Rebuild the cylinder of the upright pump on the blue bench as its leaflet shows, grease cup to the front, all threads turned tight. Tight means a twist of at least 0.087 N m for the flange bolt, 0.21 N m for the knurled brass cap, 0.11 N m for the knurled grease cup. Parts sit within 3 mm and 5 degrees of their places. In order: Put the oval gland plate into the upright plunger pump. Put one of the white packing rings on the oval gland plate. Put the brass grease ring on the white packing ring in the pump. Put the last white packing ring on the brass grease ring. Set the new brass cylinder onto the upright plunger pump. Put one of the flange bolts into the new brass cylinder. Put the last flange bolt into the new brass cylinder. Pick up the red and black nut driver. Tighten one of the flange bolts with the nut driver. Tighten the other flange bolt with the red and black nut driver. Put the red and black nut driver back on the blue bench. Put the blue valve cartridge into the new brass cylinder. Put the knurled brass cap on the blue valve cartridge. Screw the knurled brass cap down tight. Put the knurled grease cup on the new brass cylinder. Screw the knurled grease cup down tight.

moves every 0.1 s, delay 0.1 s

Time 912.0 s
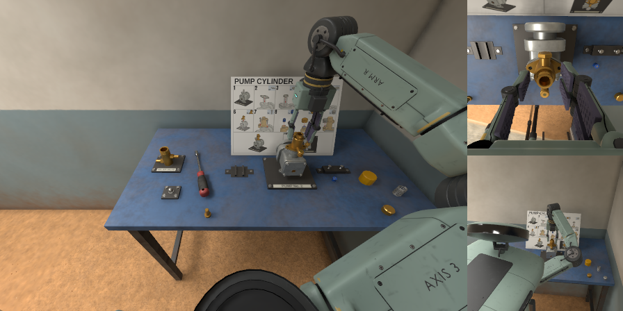C543 R555578358500600501600500501045e588547279

R524487498513485491500
R537503497518476486477
R544520496514471484500
R544532496507469485500
R541540496500469486500
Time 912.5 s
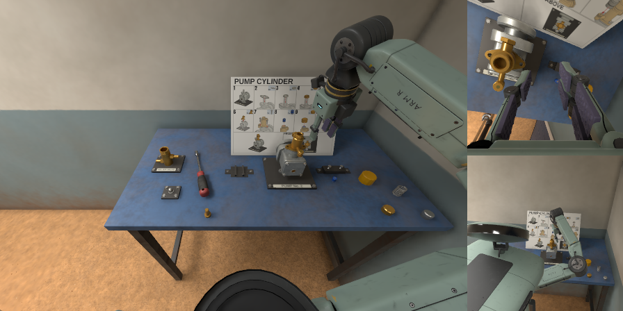C543 R572578357516595527590475536037e594550264

R539543495495471487500
R535541495494473489500
R531537496495476490500
R523527497496482492500
R515518498497488495500
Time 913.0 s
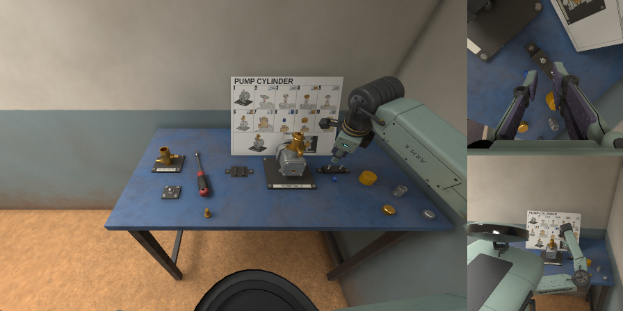C543 R591599355521593529554464576022e599565252

R508509499499494498500
R502503500500498499500e501506499
R500500500
hold
R500501501498500501500
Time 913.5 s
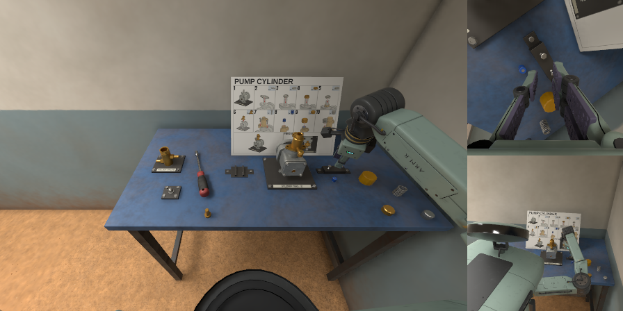C543 R594603354522593529546463581022e600569251

R498506507491500506500
R495512514484500512500
R494517517482500514500
R494518514484500513500e491498541
R496517508489500508500e492492525
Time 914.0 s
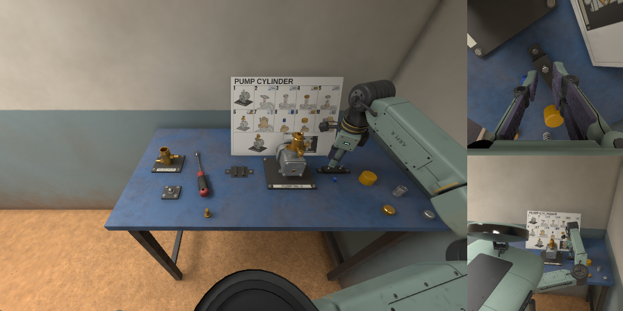C543 R592609360505600507550491586022e598568265

R499515504495500503500
R500509501
hold
hold
hold
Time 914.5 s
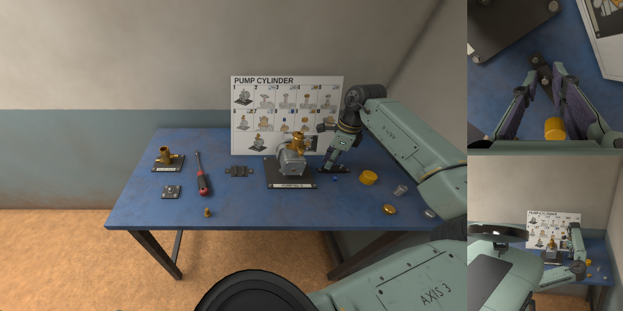C543 R592613361500600500550500586022e596566272

R500500500500500500485
hold
hold
hold
hold
hold
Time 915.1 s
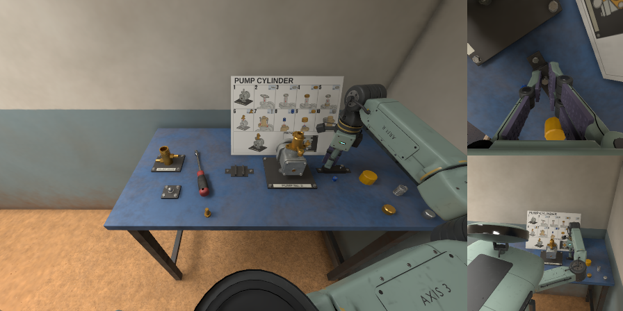C543 R592613361500600500550500586010e596566272

hold
hold
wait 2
R500489500
R499477500501499499500
R493464502507493495500
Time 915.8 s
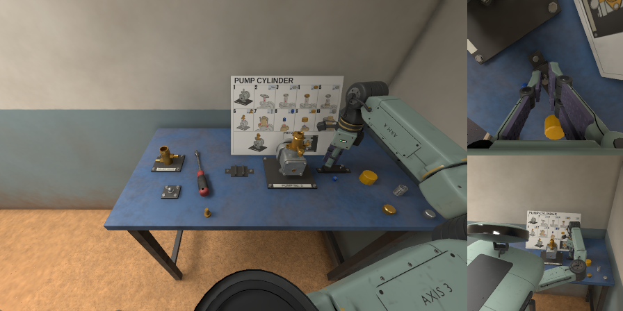C543 R592610361500600500550500587009e596565272

R486456503513487491500
R477451503516481487500
R471451503515476486500
R465452503510474487500
R463455501503474490500
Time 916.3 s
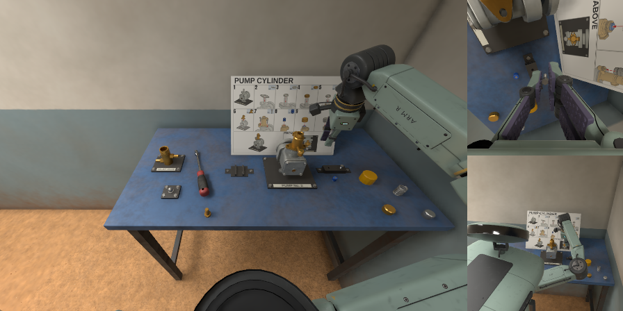C543 R582588363515596524522473594009e595554264

R460458499497473494500
R457462497493472497500
R454475493485472500500
R453491489479473504500
R462505489479479506500
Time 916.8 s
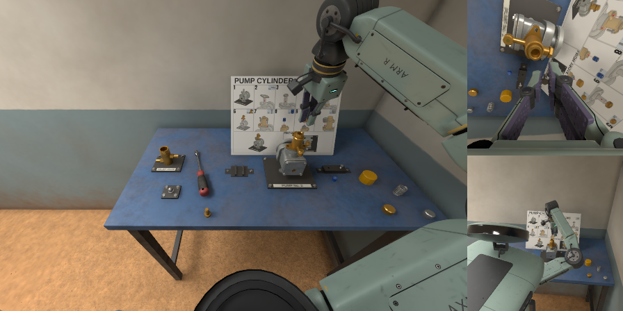C543 R557567361509597520465484592009e589543272

R473515491482486506500
R487521495490494504500
R495523498496498502500
R500521499
R500518500
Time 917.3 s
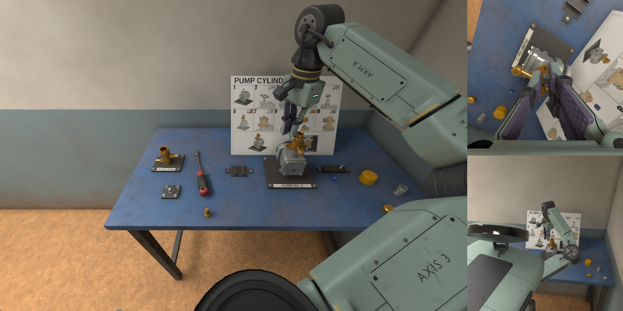C543 R547575357501600500449500586009e586546282

R500511500
hold
hold
hold
R500505500499500501500
R500509500498500501500e500498499
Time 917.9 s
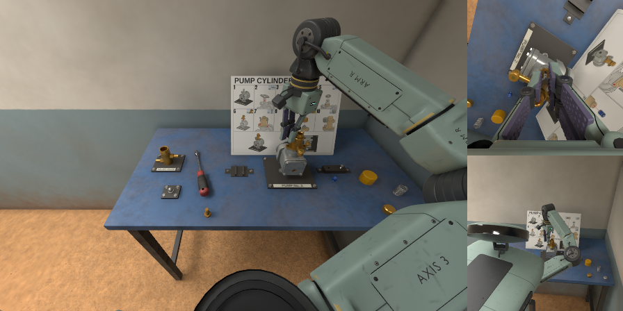C543 R547580357500600500449500586009e588548282

R500510501e500495497
R500508500e500494496
R500508500e501498497
R500508500e501501498
hold
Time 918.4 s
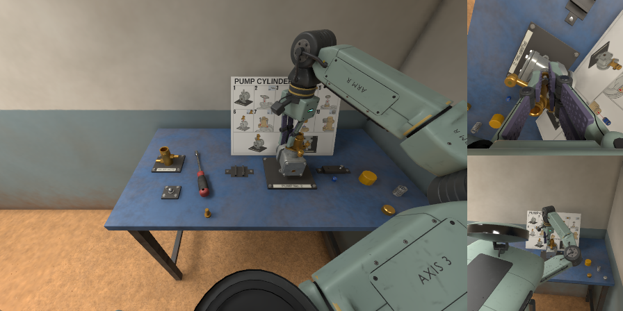C543 R547584357500600498449501586009e588547281

hold
hold
R500501500500500500506
hold
hold
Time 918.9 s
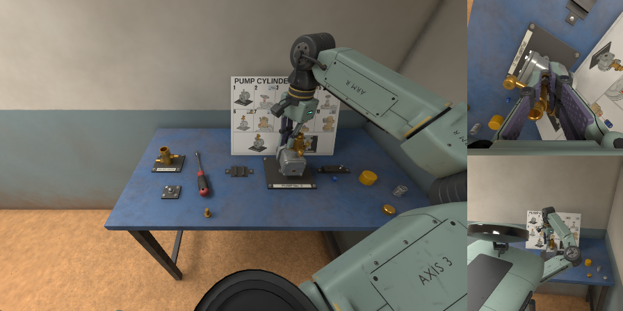C543 R547586357500600498449501586010e588547281

hold
hold
hold
R500488500
R501475500
R502467501501501500500
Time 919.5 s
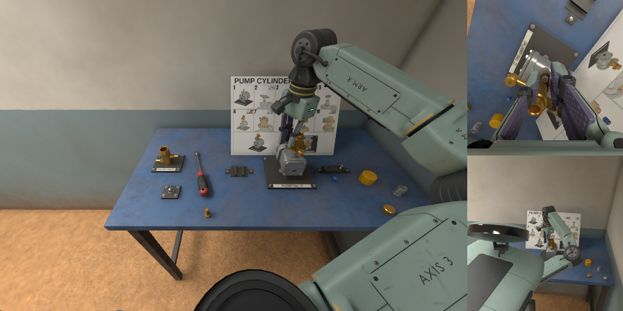C543 R547582357499600498449501586015e587547281

R506465502504504498500
R520470506513512495500
R536478509522521493507
R549497506523528494500
R556517502518530497500
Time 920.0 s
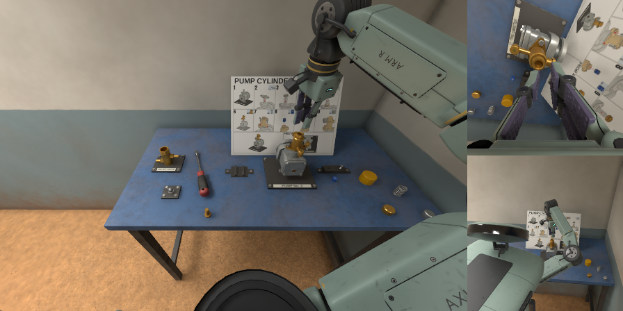C543 R559568360509597520470483594018e587539273

R555531497511527501500
R553539494507526503500
R551542492505525503500
R549543492504523503500
R547542491504522503500
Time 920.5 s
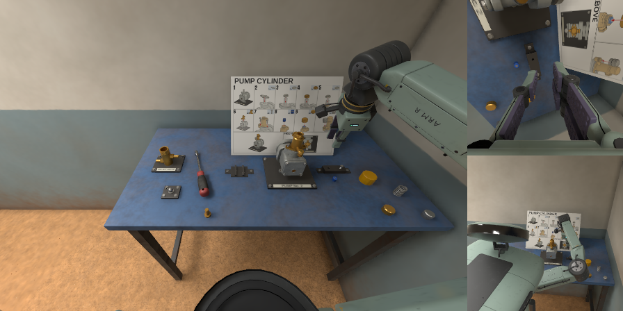C543 R588586358520594529519467592022e595548255

R541537492504519503500
R532530493504515502500
R521521495503510501500
R510510498501505501500
R504503499500502500500
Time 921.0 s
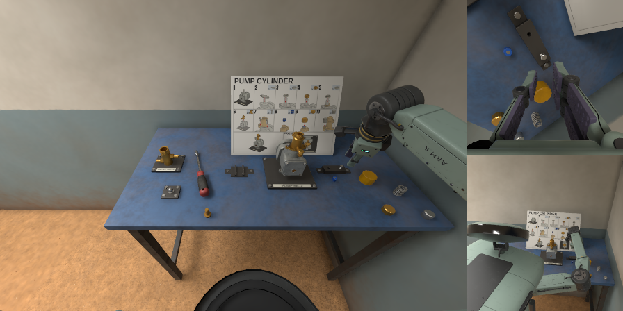C543 R605602354524593529545463581022e598558248

R500500500
hold
R500501501499500501500
R501507506492500507500
R501513510484499513500
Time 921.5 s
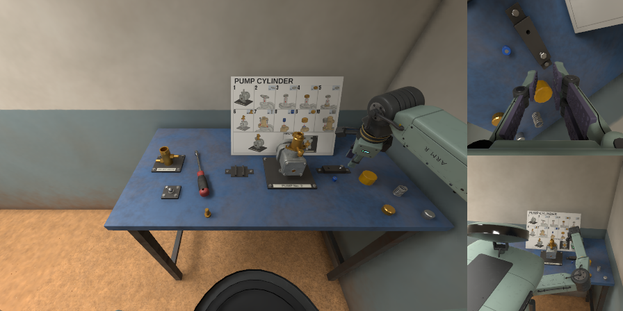C543 R606603355522594526547466582022e598558248

R500517512482499515500
R500519511483499514500
R500518507489500509500
R500516503
R500509500499500500500
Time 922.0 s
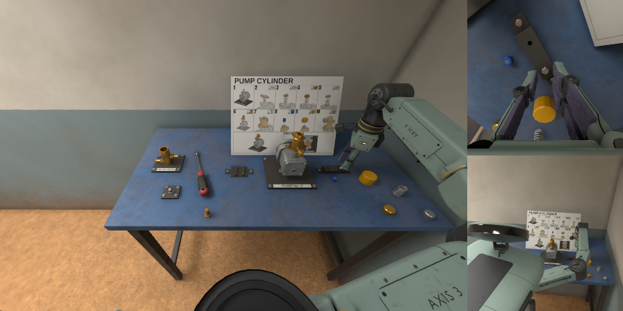C543 R606612360500600500550500587022e596561270

hold
hold
hold
R501500500500500500484
hold
R500500500
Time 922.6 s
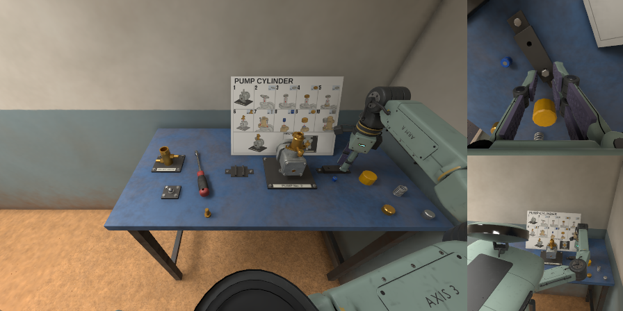C543 R606614360500600500550500587022e596562270

hold
hold
hold
hold
hold
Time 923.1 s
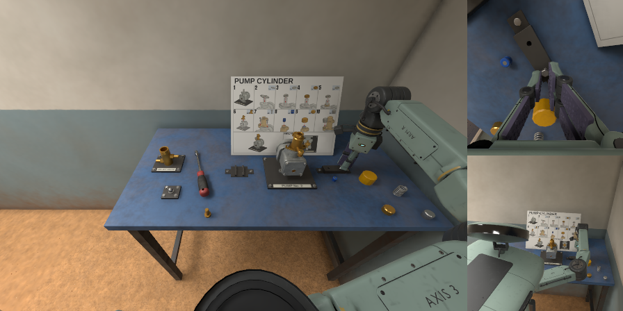C543 R606614360500600500550500587009e596562270

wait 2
R500489500
R498476500502500499500
R488465501509500493500
R477459500516500488500
R467455499518500487500
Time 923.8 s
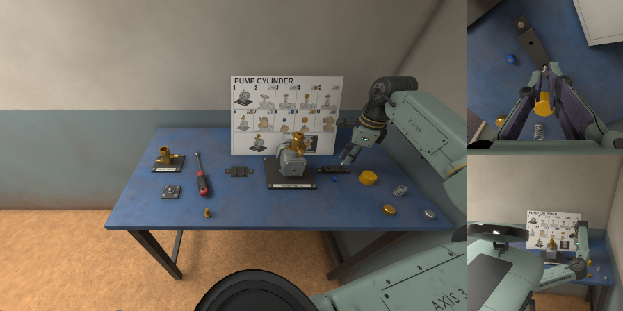C543 R604605360504600506550493587009e596558267

R461457499516500490500
R458459499511499495500
R456459498
R454460498497500505500e494491520
R455466497490500509500e493496535
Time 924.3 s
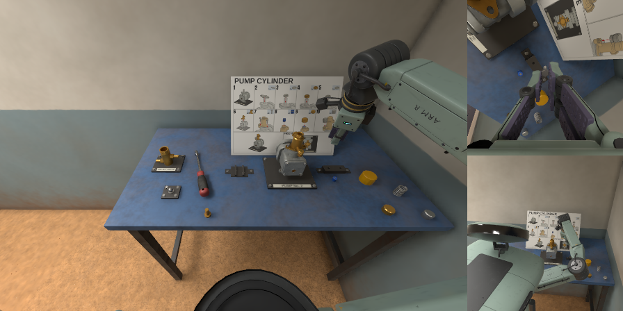C543 R583581359519593530546465582009e593545256

R460478497482500512500e487491544
R466489497477500514500e481484544
R480506498483500510500e488493527
R492518499492500504500
R499521499
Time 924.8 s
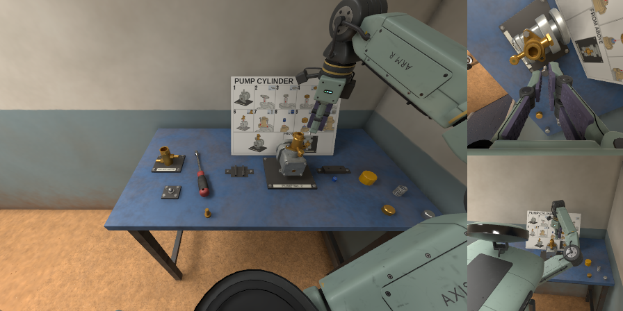C543 R564572357501600502550497587009e587540274

R500519500
R500512500500500501500
hold
hold
hold
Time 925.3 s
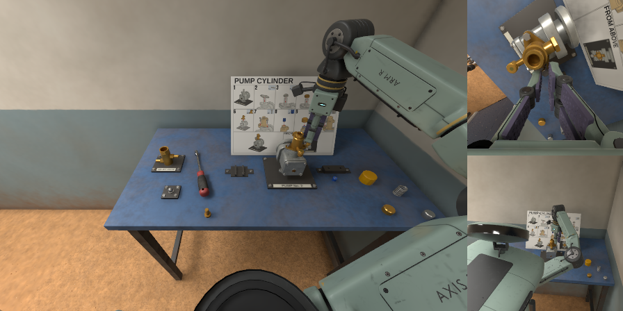C543 R563580357500600500550500587009e589544274

R500504501
R500509501499500501500
R500511501
R500510500
R500508500
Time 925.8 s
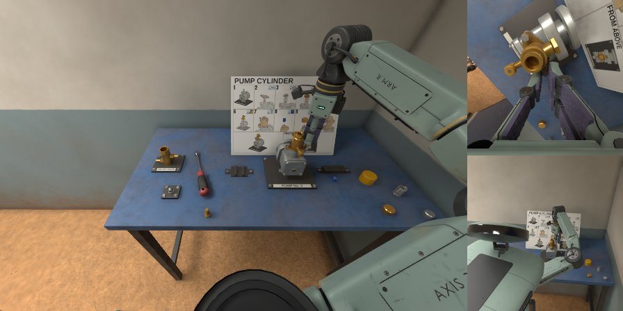C543 R563583357499600499550501587009e589545274

R500507500
R500505500
hold
hold
R500501501500500500506
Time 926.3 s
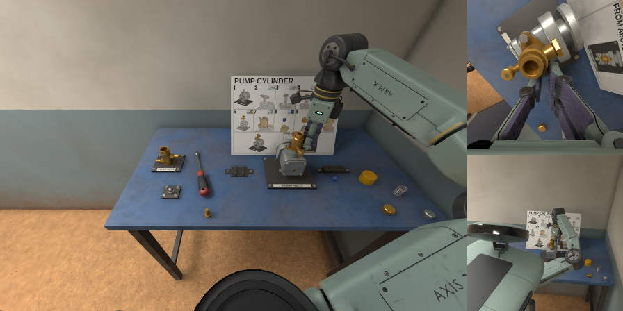C543 R563586357499600499550501587009e590547274

hold
hold
hold
hold
hold
R500488500
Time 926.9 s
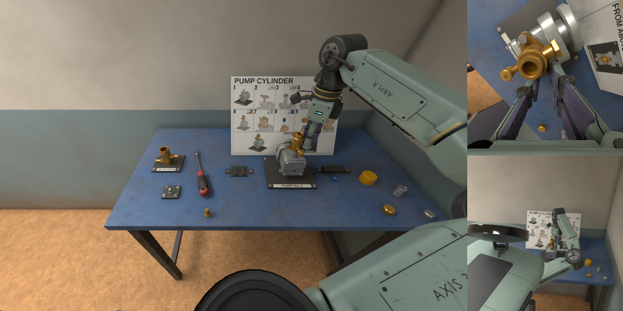C543 R563586357499600499550501587015e590547274

R500475500
R498468499501498500500
R494468499502495499500
R481473500508484497500
R465482500513472494539
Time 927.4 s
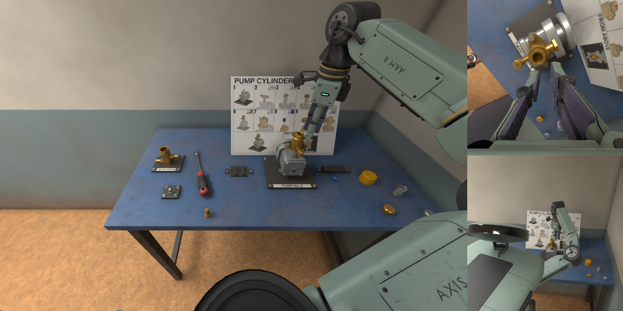C543 R561572357500600503544498590015e587541275

R456491498515464491500
R450498496514460489500
R449507494509459490500
R446515493505458490500
R444522491502456490500
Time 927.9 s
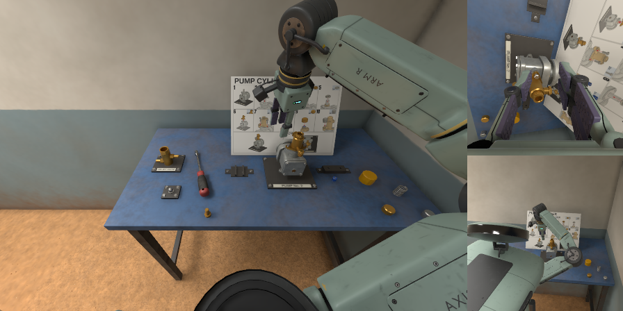C543 R535571355506596528472475593044e588542274

R445525489500457491500
R444528488499457491500
R445528489499458492500
R443529488500457492500
R445529488501458492500
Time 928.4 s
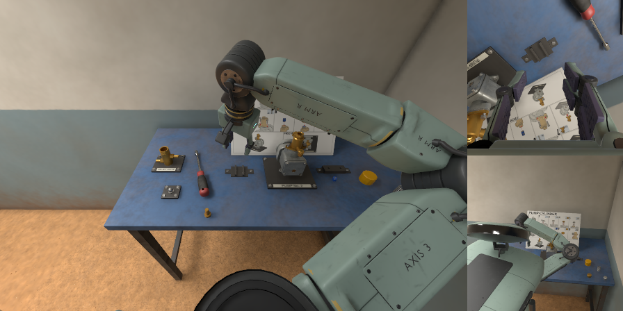C543 R505585349499595531410485541054e585549289

R448527489503460492500
R452525490503463492500
R464518492503472494500
R476512495502482497500
R489506498501491499500
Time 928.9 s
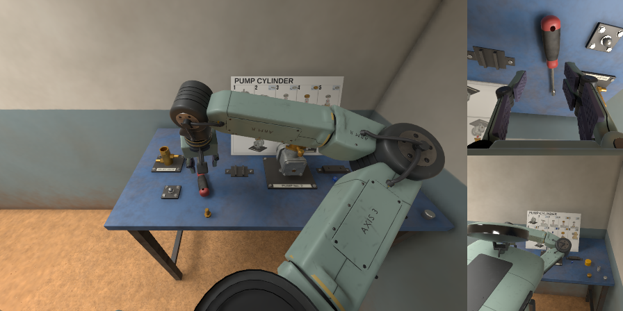C543 R480598343492594532403499477054e574554306

hold
R500500500
hold
R500502500
R500509499
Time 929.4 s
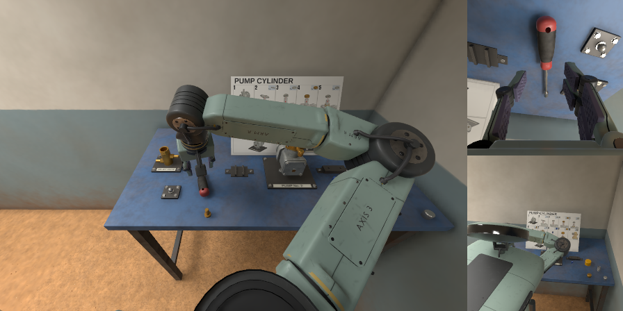C543 R478599343490594532404500472054e572554308

R500518498
R500524497501500500500
R500526497
R500523498
R500521499
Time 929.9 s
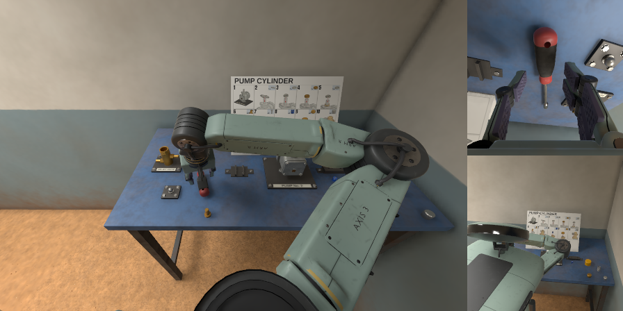C543 R478610342491594533404500472054e573558308

R500518500
R500516500
R500509500
hold
hold
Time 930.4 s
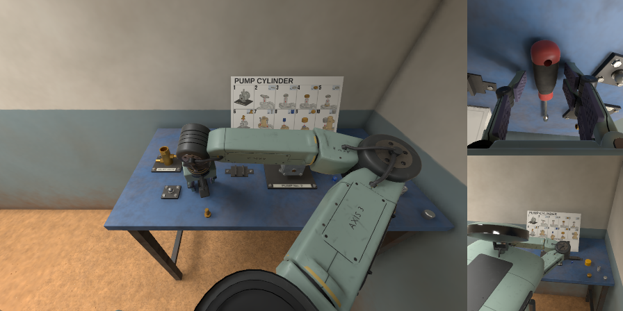C543 R478618342490594533404500472054e574562309

R500500500500500500468
hold
hold
hold
hold
hold
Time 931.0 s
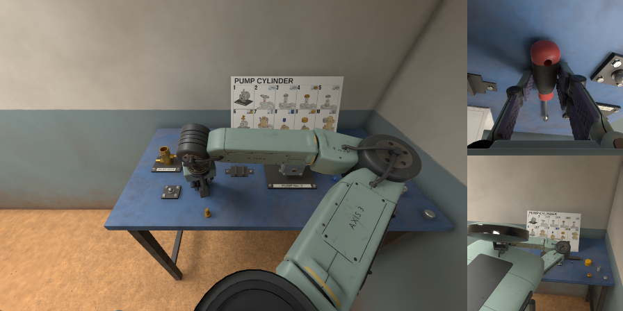C543 R478618342490594533404500472033e574562309

hold
hold
hold
hold
R500497500e500499501
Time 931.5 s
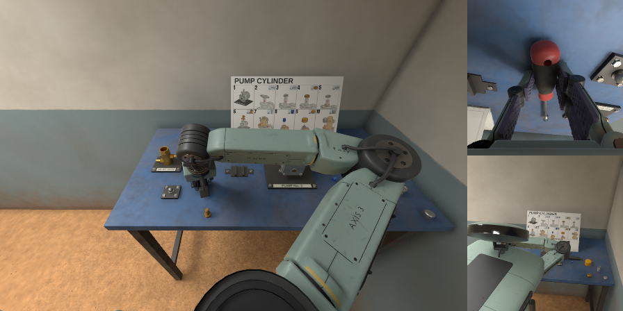C543 R478618342490594533404500472032e574562309

R500491500e500492501
R500483500e500483500
R500479500e500479500
R500480500e500480500
R500487500e499486500
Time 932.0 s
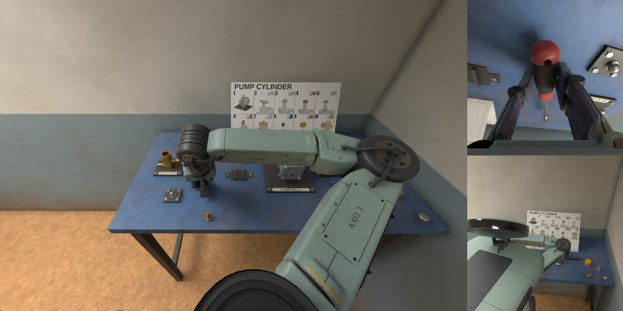C543 R478618342491594533404500472032e574561309

hold
hold
R508491501501505505500
R517481502501512509500
R526473503501518514500
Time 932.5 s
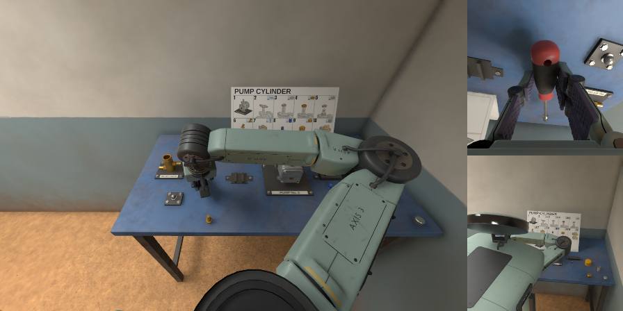C543 R480617342489594534403498475032e576563307

R531468504500522517500
R534466504499523518500
R534466505499522518500
R534466505498522519500
R534466506497523520500
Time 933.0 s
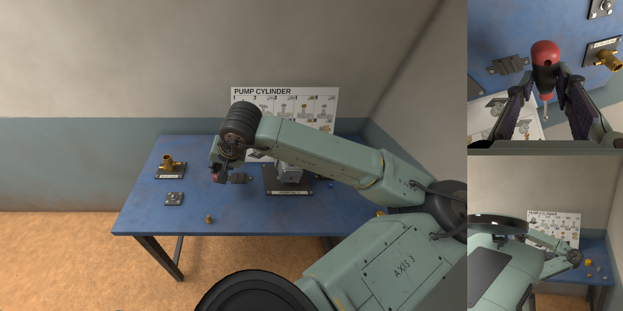C543 R494601344477589539405471510032e591569286

R534466506496522520500
R534466506496521520500
R534466506495521520500
R534467506494520520500
R534467506494519521500
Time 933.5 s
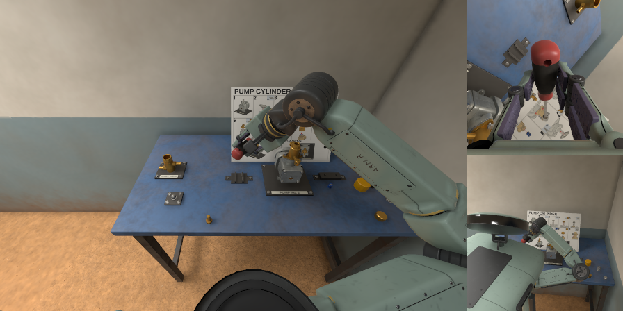C543 R515581347461579546439440551032e598577267

R534466507494519522500
R533468507493519521500
R532470506491518521500
R532471506491517522500
R532471506491516523500
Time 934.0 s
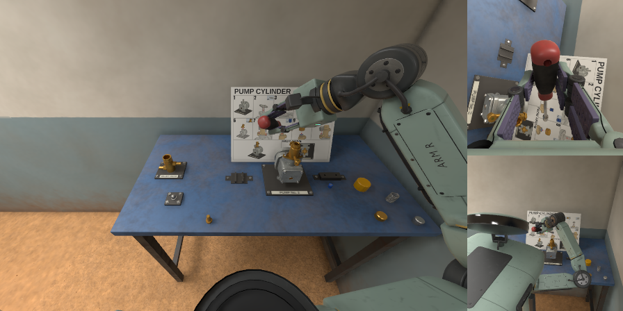C543 R533563351448568552488434575032e600579259

R531474505490515523500
R529476505489515522500
R529477505489514522500
R528479505488514523500
R528481505488513524500
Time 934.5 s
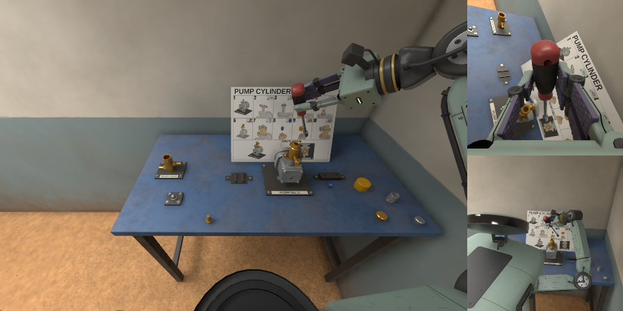C543 R550549354437554556536457583032e601578255

R526483505488512523500
R523486504488510521500
R518490503490508518500
R511494502494505511500
hold
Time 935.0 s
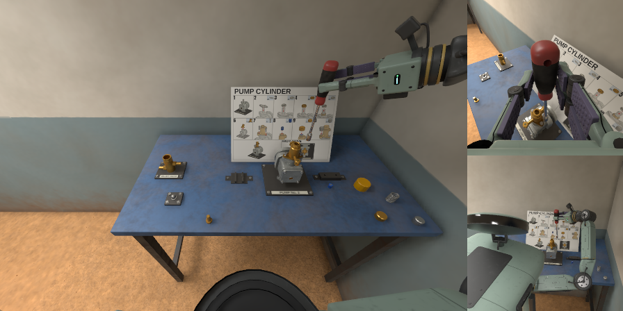C543 R563541356430541558562494579032e601577254

R500500500
hold
R500501500
R500508499500501500500
R499517499
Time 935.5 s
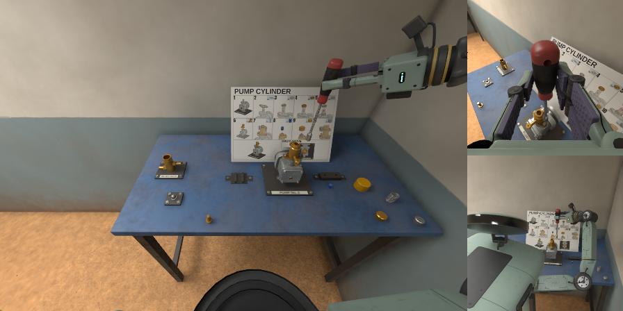C543 R565540356429538559564500577032e601577254

R499520499500501501500
R499520500
R499518500
R499517500
R499510499
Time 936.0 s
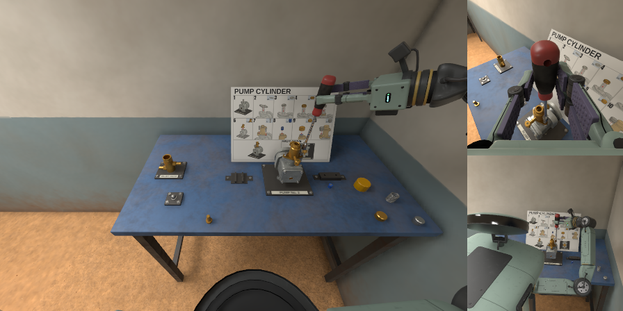C543 R564550356430538560565501576032e601585251

hold
hold
hold
R500502501
R499504502
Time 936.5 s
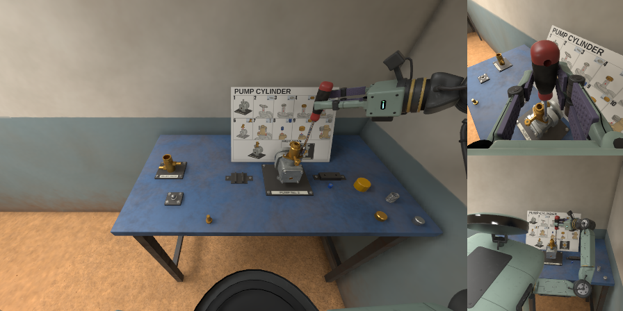C543 R564552356430538560565501576032e601587250

R499505501
R500506500
R500506500
R500505500
R500503500
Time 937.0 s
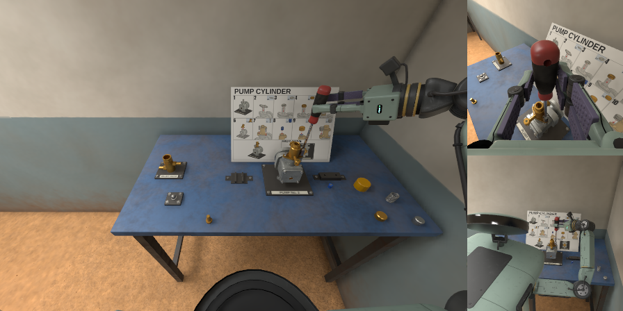C543 R564555356430538560565501576032e600589250

hold
hold
R500500500500501500530
hold
R500500500500500500500
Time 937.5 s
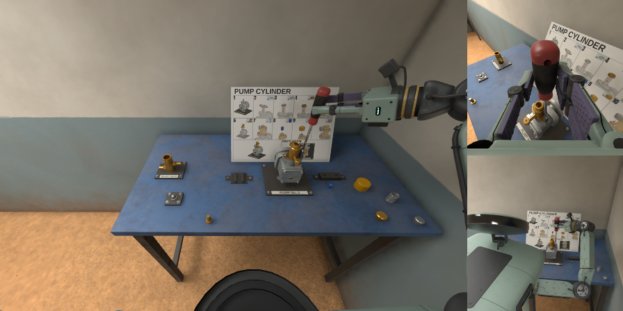C543 R564556356430538561566501575034e600590249

hold
hold
hold
hold
hold
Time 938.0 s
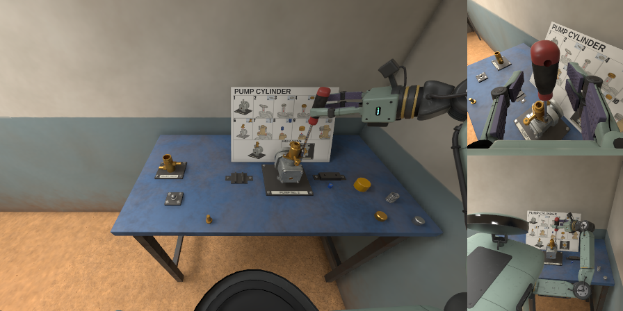C543 R564556356430538560566501576062e600590249

R499501501496500495500
R498502502488500486500
R497503502482500479500
R498503501480500476500
R498503502479500475500
